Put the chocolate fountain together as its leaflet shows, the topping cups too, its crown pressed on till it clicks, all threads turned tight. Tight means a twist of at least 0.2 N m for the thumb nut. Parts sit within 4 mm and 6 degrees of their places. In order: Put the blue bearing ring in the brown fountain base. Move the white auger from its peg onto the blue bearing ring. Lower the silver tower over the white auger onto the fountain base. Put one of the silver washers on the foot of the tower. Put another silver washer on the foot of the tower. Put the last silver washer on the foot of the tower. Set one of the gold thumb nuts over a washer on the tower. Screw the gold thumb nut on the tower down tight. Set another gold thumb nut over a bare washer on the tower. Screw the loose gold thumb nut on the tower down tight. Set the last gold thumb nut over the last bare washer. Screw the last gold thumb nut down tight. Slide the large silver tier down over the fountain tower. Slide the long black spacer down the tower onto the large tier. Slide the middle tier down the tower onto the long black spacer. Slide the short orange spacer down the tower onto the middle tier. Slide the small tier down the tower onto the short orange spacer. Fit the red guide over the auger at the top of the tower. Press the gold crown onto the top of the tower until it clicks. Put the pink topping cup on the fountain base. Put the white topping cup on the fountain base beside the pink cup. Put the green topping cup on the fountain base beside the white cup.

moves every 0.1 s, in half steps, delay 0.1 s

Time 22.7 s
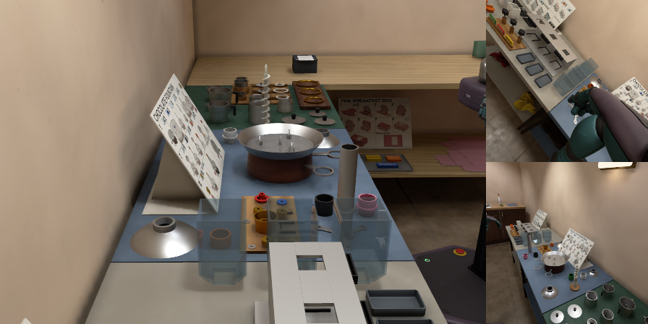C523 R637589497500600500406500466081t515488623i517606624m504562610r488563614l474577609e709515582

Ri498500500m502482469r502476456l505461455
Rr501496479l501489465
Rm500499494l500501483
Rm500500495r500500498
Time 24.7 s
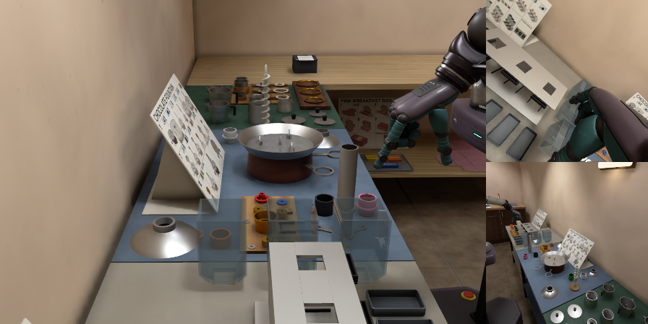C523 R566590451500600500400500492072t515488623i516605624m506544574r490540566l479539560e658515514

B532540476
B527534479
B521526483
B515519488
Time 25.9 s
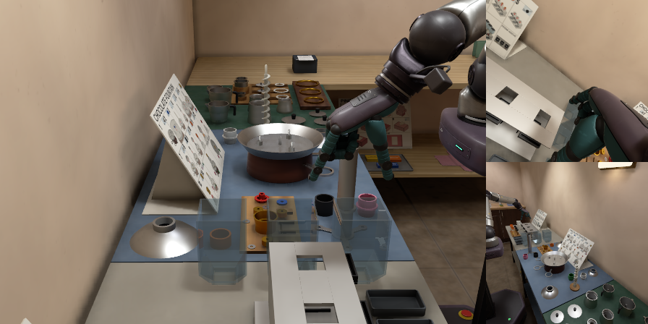C523 R545590441500600500400500499072t515488623i516605624m506544574r490540566l479539560e641515497

R501504514500508500500t500503501i500497501
R498510530500516500500t500512501i500489501
R493522558500530500500i500489501
R491532582500542500500t500511500i500487496
R486544605500556500500t500509496i499487489
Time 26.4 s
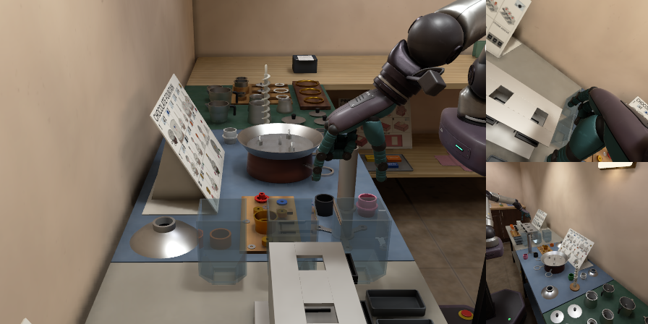C523 R544591445500600500400500506057t515498625i516595625m506544574r490540566l479539560e642515496

R485554621500566500500t500511490i500486483
R483558631500572500500t501512483i501489486
R483560635500576500500t500509486i501491493
R482560637500576500500t501510491i501497498
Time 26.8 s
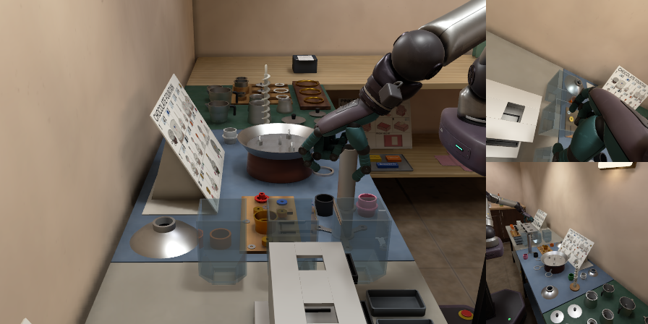C523 R541600465500600500410501543032t516513612i516577608m506544574r490540566l479539560e642519493

R482560637502576500500t500504497i501497500
R482562637502576500500t500504499i500499500
R482562637502576500500i500498500l500500499
R482562637500576500500t500507499i501492498m500500497r500500497l500500498
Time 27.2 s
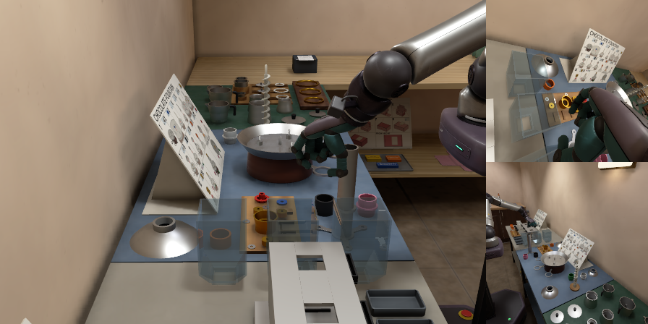C523 R538609483500600500431500572024t516519606i517573607m506544574r490540566l479539560e638524489

R482562637500576500500t500501500i500497500m500500499r500500499l500500499
R482562637500574500500t501506498i501494498m500500498r500501498l500500498
R482562637500574500500t500498500i499505501m500500502r500500502l500500501e414558492
R482562637500574500500
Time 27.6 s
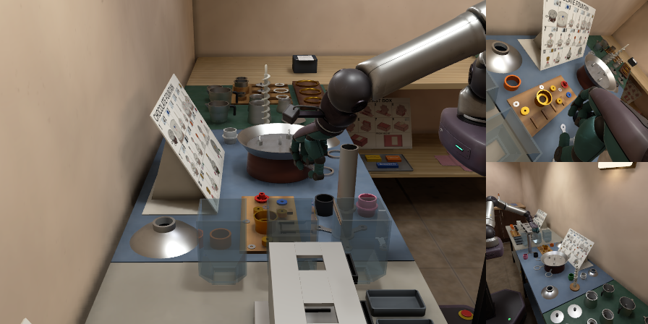C523 R535619505500600500466500594018t516524606i517568607m506544573r490540565l479539558e628531486

R483562635500576500500t500496501
R483564635500576500500
R481566635500576500500
R481568633500574500500
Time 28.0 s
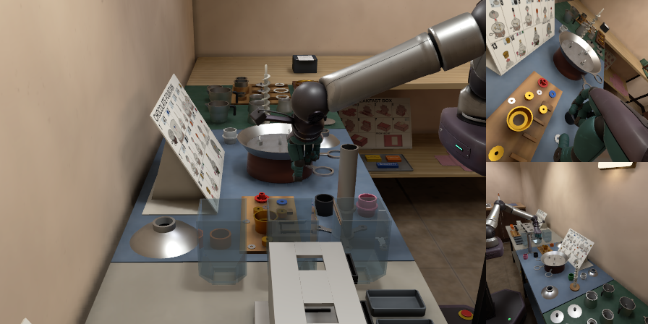C523 R532629526500600500507500600022t516521606i517573607m506544574r490540566l479539559e612540487

R481568631500572500500
R483570621500566500500
R484570605500558500500
R490568577500544500500
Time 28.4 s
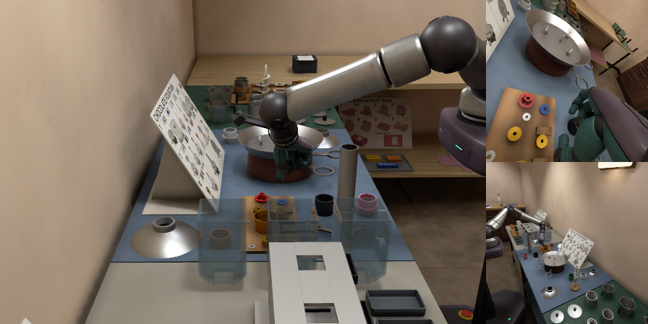C523 R528640546500600500546500589022t517521606i517573607m506544574r490540566l479539559e594550495

R494564552500530500500
R499558528
R499554514
R501538506
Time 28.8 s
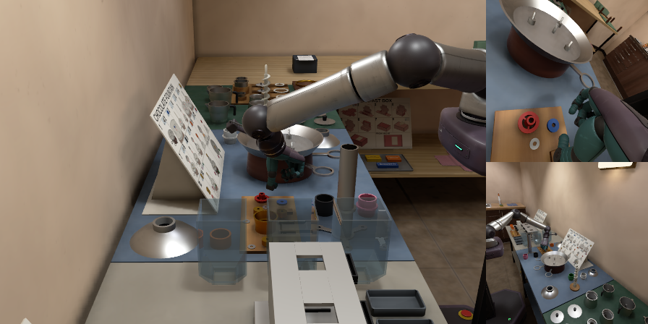C523 R527651556500600500563500578022t517521606i517573607m506544574r490540566l479539559e584559502

hold
hold
hold
R502500502
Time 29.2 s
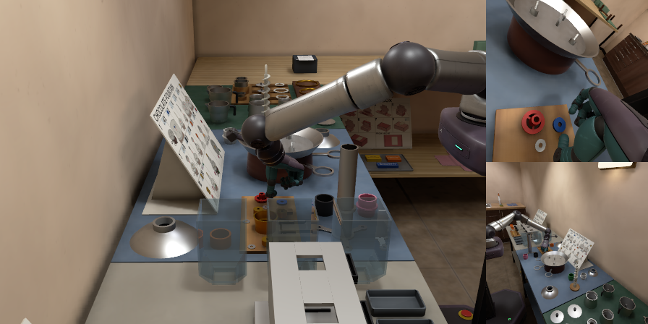C523 R526656557500600500563500577022t517521606i517573607m506544574r490540566l479539559e583562503

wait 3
R504498503
hold
hold
R502498502
hold
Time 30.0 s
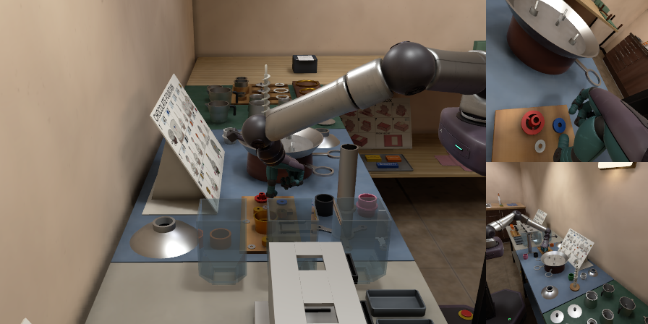C523 R527656557500600500563500577022t517521606i517573607m506544574r490540566l479539559e583562503

hold
R505506505
R509514508
R511526508
R509532506
R506534503
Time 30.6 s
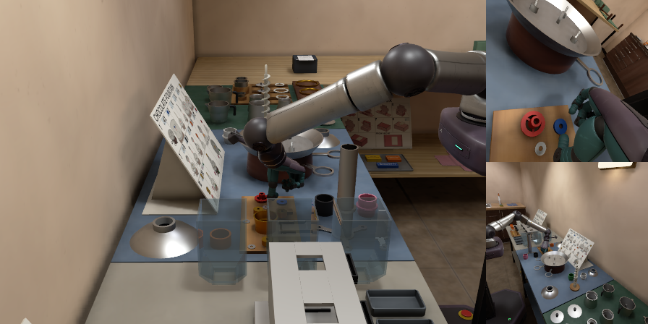C523 R527658558500600500563500577022t517521606i517573607m506544574r490540566l479539559e582563503

R504530503
R502524502e496524499
R502514502
hold
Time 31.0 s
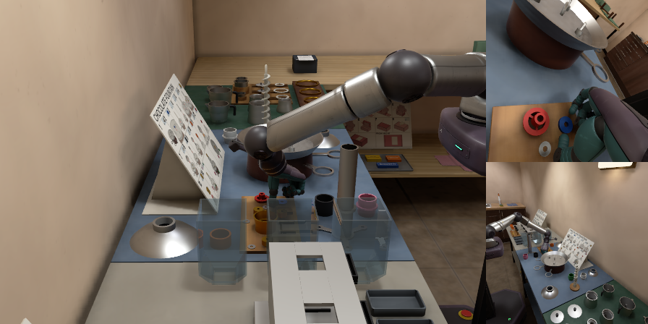C523 R528664558500600500563500577022t517521606i517573607m506544574r490540566l479539559e582567503

hold
hold
Rt501505500i501495500
hold
hold
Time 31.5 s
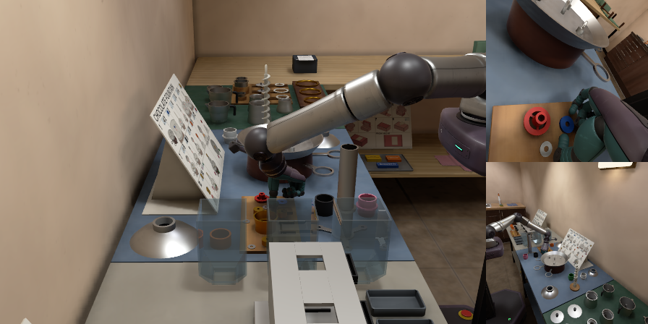C523 R528664558500600500563500577021t517522606i517572607m506544574r490540566l479539559e582567503

Rt500502500i500495500
Ri500495500
Rt500502500
Rt500499500i500499500
